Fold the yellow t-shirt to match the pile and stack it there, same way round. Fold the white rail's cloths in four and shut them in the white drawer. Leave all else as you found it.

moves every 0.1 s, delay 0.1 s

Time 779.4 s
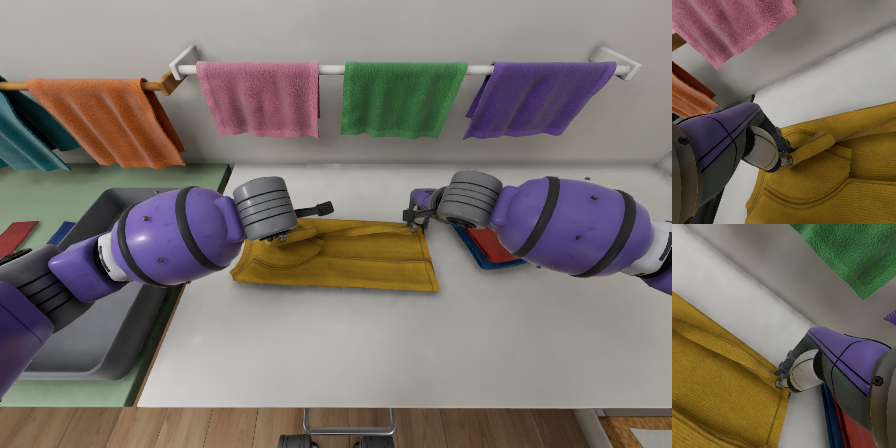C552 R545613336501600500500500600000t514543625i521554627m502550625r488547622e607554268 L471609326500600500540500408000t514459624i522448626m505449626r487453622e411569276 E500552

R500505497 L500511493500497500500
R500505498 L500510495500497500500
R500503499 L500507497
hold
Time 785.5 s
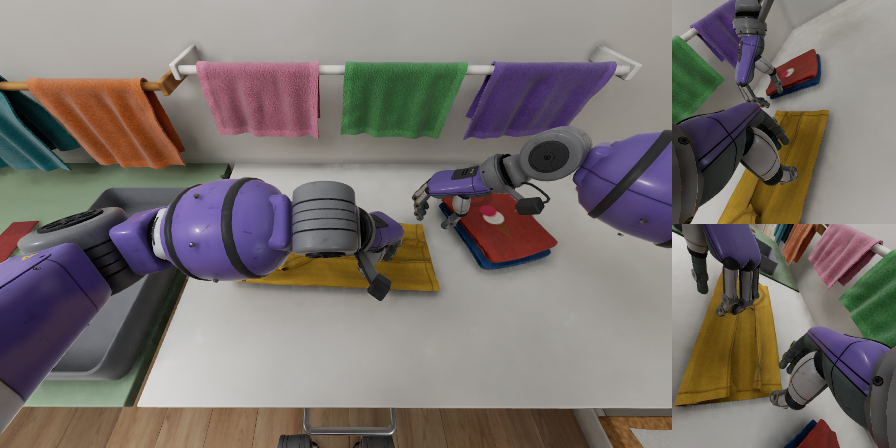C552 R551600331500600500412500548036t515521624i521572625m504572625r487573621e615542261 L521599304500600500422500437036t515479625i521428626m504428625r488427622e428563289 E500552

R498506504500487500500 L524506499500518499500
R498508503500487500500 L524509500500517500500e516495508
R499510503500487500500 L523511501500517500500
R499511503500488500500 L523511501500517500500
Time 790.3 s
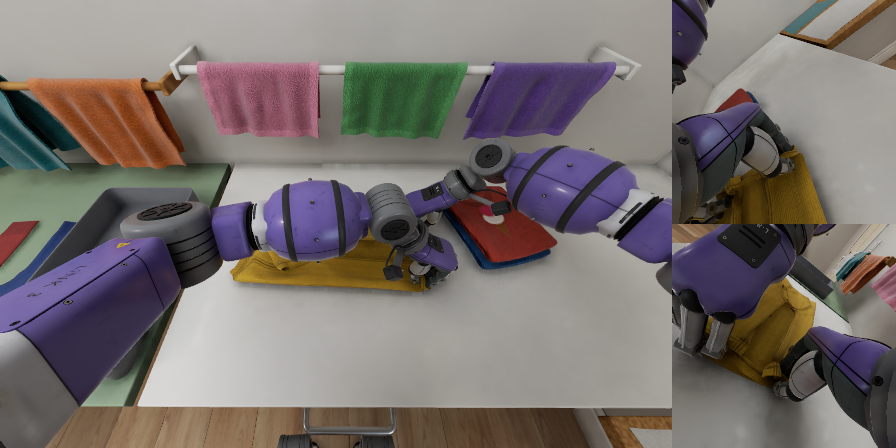C552 R545617335499600500400499500007t515535625i521556625m504557625r487557622e602553275 L546617304501600500400501500007t515466625i521445627m504444626r488447622e449565292 E500552

R498504500t500506500i500496501m500496501r500495500 L496504500t500493500i500508498m500506500r500505500
Rt500507499i500495499m500496500r500495500 Lt500497499i500505498m500506499r500505500
R499504500t500503499i500494499m500495500r500495500 Lm500507499
R500504500i500494499m500495500r500495500 L498504501t502487496i499506498m500504498
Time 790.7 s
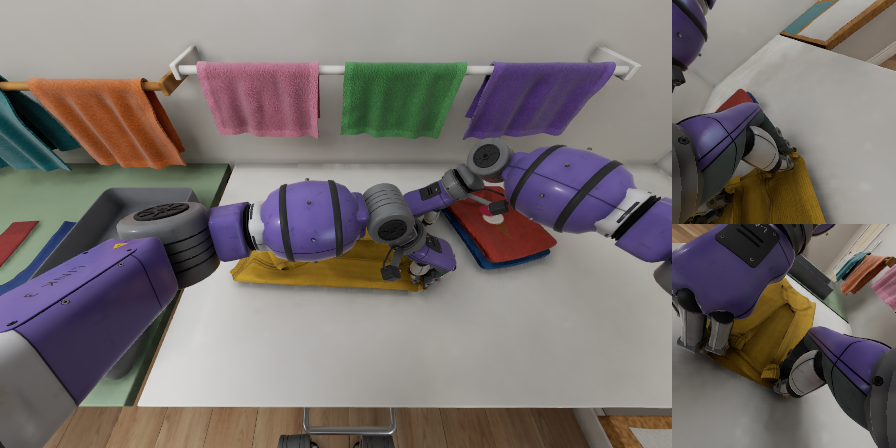C552 R544617335499600500400499500004t515534626i521552626m504553626r487550622e601553275 L546617304501600500400501500002t514467626i521451625m503449626r487453622e448565292 E500552

Ri500499500m500495500 Lt504471490i498513495m501507496
Rm500494500 Lt506458480i497520490m501510493
Rt501521493i499491496m500496497 Lt507455477i498524488m501512493
Rt503535485i498483492m500493495 Li498525487
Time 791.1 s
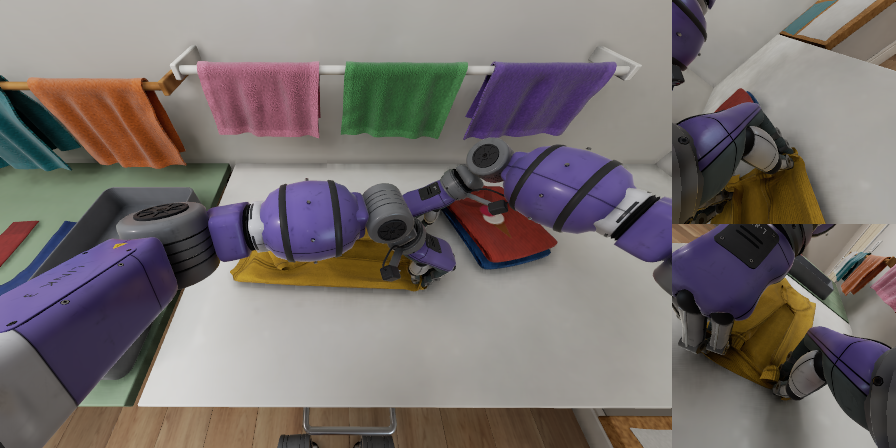C552 R544617335499600500400499500002t515532626i521549625m504549626r487547622e601553275 L545617304501600500400501500000t514463625i521450626m502449625r487453622e448565292 E500552

Rt506546477i497477488m501489493
R501503500m501489494
Rt506544477
hold
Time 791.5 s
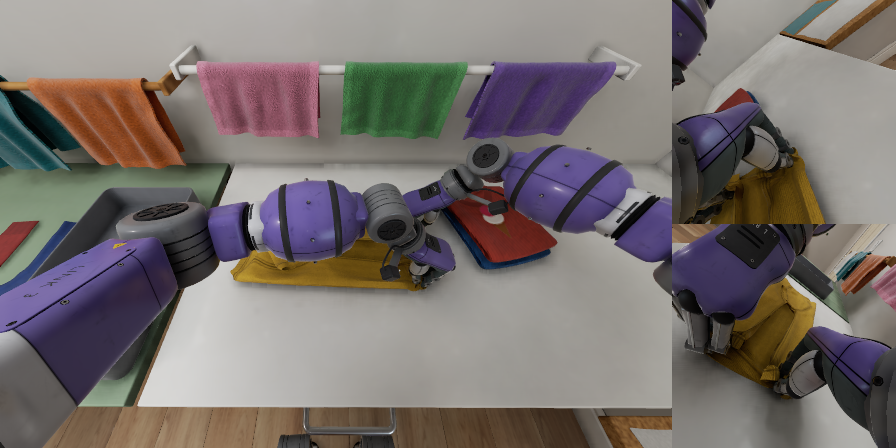C552 R544617335499600500400499500000t515535625i521551626m502550625r487547622e601553275 L545617304501600500400501500000t514462625i521449626m502450625r487453622e448565292 E500552

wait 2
Ri497475487
R500500500 L499501500
R499495500 L498495500
R498489500500500499500 L496489501
R496484501 L495484501
R495481501 L494481501500500501500
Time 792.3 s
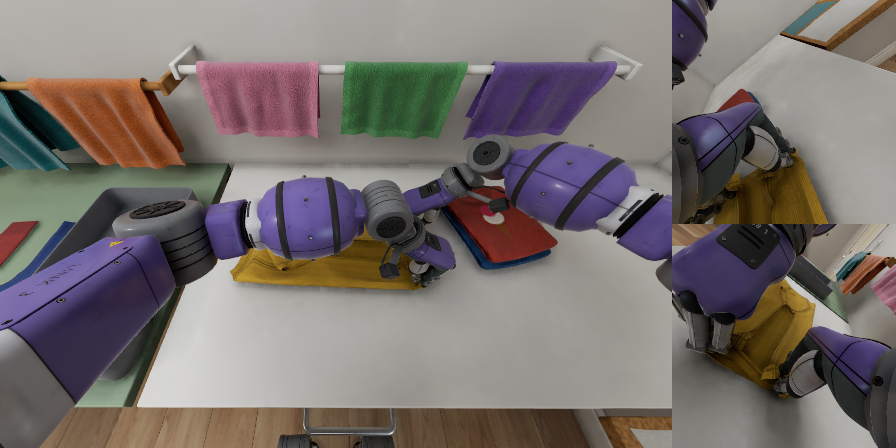C552 R543613335500600500400500500000t515536625i521551626m502550625r487547622e602551275 L544613304501600500400501500000t514461625i521449626m502450624r488453622e447563293 E500552

R494480501 L493480501
R492479502 L492479501
R489478502 L490477500
R487477501 L487476501
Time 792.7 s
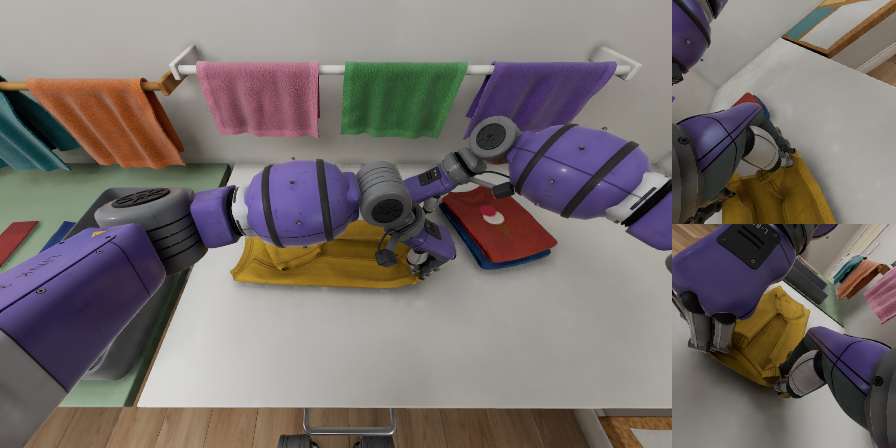C552 R539604336500600500400500500000t515537625i521551626m502550625r487547622e602548277 L540604305500600500400500500000t514461625i521449626m502450624r488453622e443559295 E500552

R485476501 L484476501
R482476501e495488509 L482476501
R480478501 L480478501
R479479501 L479479502
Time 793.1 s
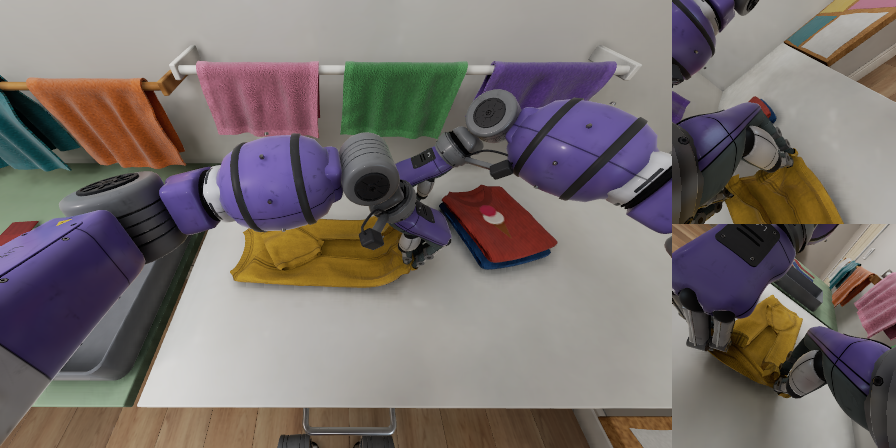C552 R533595336500600500400500500000t515537625i521551626m502550625r487547622e600544280 L534595305500600500400500500000t514461625i521449626m502450624r488453622e436554295 E500552

R479482502 L478482501
R478483502 L477483501e479488498
R477485501 L476485501e479488497
R476486501 L476486501
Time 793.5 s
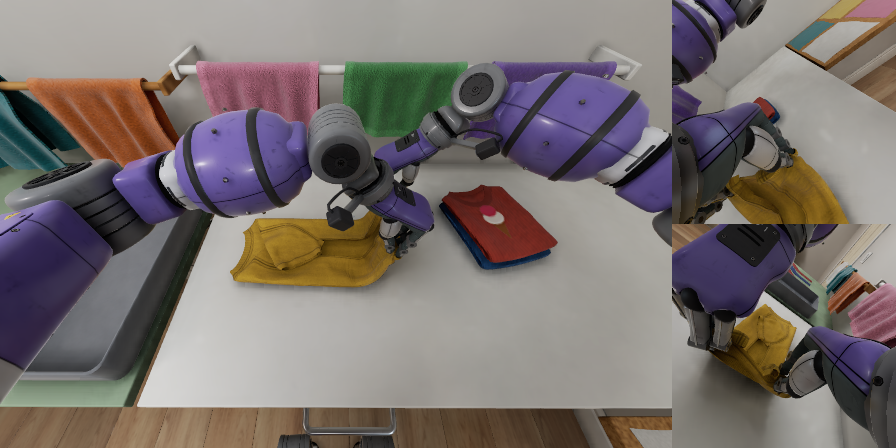C552 R524587337501600500400501500000t515537625i521551626m502550625r487547622e595542284 L524587306500600500400500500000t514461625i521449626m502450624r488453622e427550294 E500552

R476487502 L476487501
R477489502 L477489502
R478490502 L477491502
R479492502 L478493501
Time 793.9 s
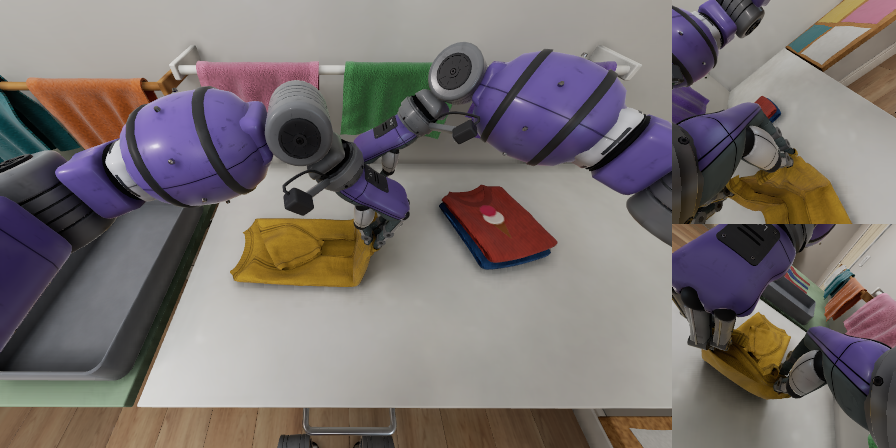C552 R513581337501600500400501500000t515537625i521551626m502550625r487547622e589540289 L513581306500600500400500500000t514461625i521449626m502450624r488453622e419547292 E500552

R480493501 L479493501
R481495501 L481495501
R483496501e489495507 L483496501
R488497501 L487498501
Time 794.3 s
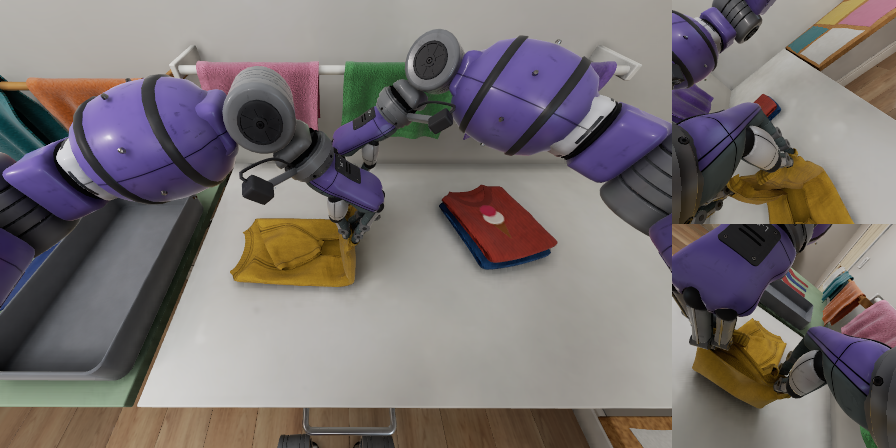C552 R506579338501600500400501500000t515537625i521551626m502550625r487547622e584539292 L506579307500600500400500500000t514461625i521449626m502450624r488453622e412546288 E500552

hold
R499500501
hold
L500500500
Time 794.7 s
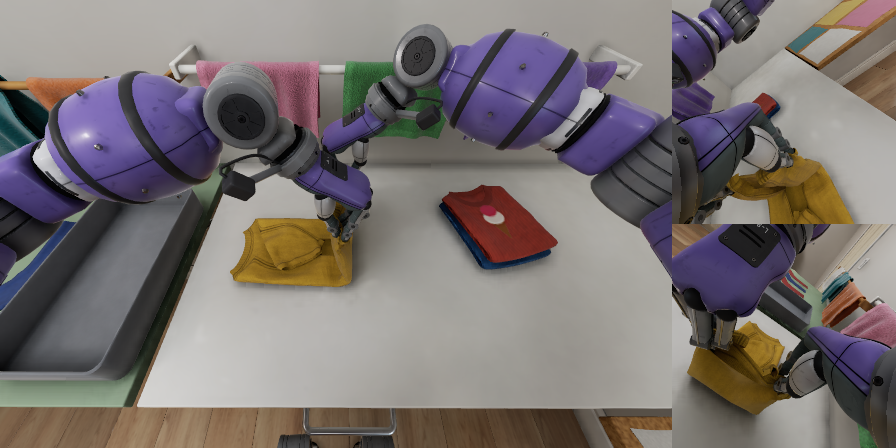C552 R503578338501600500400501500000t515537625i521551626m502550625r487547622e583538293 L503578307500600500400500500000t514461625i521449626m502450624r488453622e411546287 E500552

hold
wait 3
R494501500 L494501500
R488501500 L488502500
R483502501 L483502500499501500500
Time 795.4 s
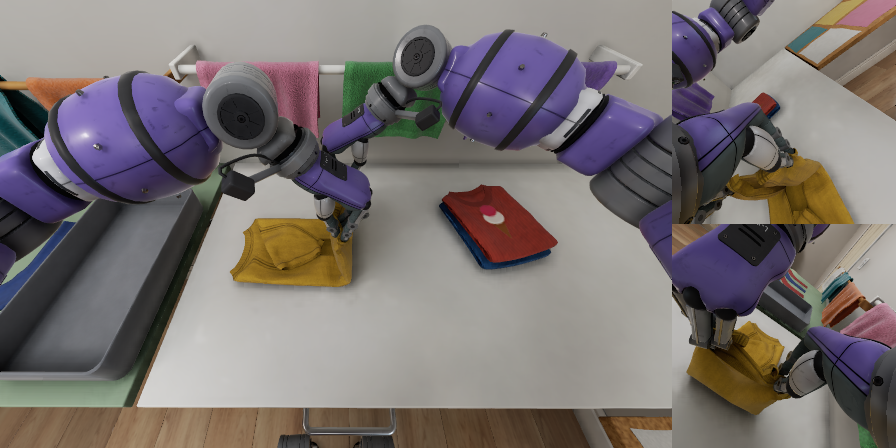C552 R502579338500600500400500500000t515537625i521551626m502550625r487547622e581538294 L501579307500600500400500500000t514461625i521449626m502450624r488453622e408546286 E500552

R481503501500501500500 L481503501
R480505501 L480504501500501500500
R479506501500501500500 L478506501e483498486
R477507501 L477507501500501500500e482498485
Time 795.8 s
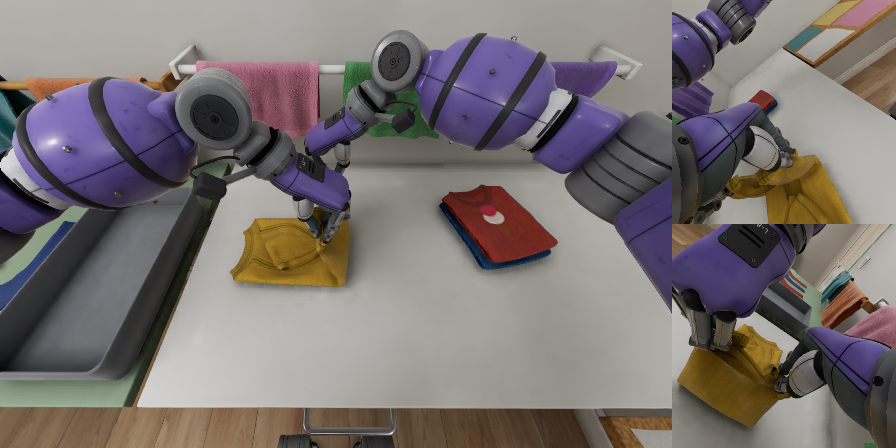C552 R493581339501600500400501501000t515537625i521551626m502550625r487547622e575539296 L492581308500600500400500502000t514461625i521449626m502450624r488453622e402546281 E500552

R476508501500501500500 L475508501e483499484
R476510501 L475510501500501500500e484501484
R476510502501501501500 L475511501
R476513501500501501500 L475512501499501500500
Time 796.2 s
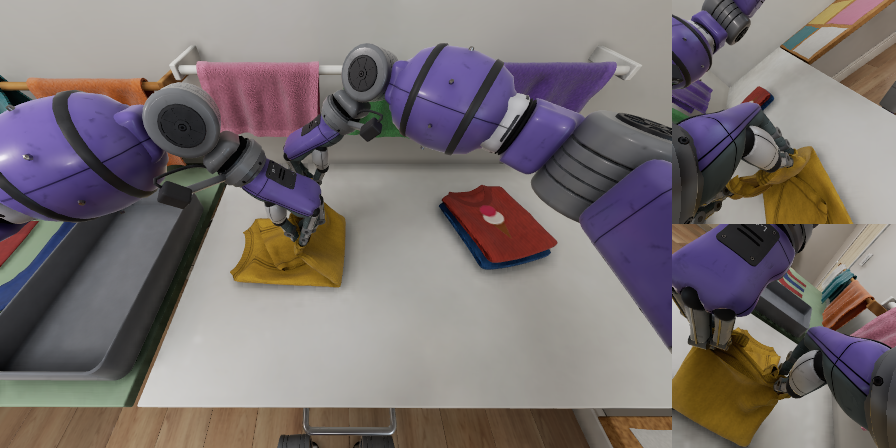C552 R484584339501600500400501502000t515537625i521551626m502550625r487547622e566541298 L483584308500600500400500503000t514461625i521449626m502450624r488453622e395546274 E500552

R476513502 L475512502
R476515502500501500500e479503503 L476515502500501501500
R476518501 L476518501
R478519501501501500500 L478519501500501500500
